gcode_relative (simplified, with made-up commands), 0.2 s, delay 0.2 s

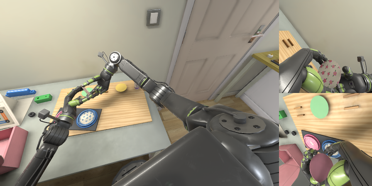R 536 13 170, -34 94 0, 16 6 -99, 86, tips 15 -4 124, 24 97 126, 6 96 125, -10 40 64, -21 40 58. L 534 23 168, 35 -94 -1, -93 -35 10, 74, tips 15 -2 125, 24 -92 126, 6 -90 126, -10 -40 64, -21 -39 58. Base. Camera 90 -38 590, 55 -32 -77, -50 -87 0

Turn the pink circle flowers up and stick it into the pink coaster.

T1 G91 G1 X1.4 Y-3.1 Z-0.1 A0.0 B0.0 C0.0 S86.5
T2 G91 G1 X0.0 Y0.0 Z0.0 A0.0 B0.0 C0.0 S72.5
